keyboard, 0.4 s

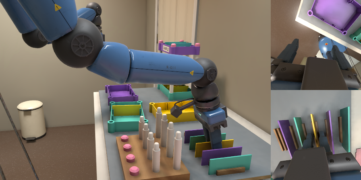R 228 343 588, 25 97 5, 19 1 -98, 22. L -197 177 1138, 0 100 0, 46 0 -89, 94. Base. Camera 394, 0 29 96, 100 0 0

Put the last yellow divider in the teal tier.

R> x22
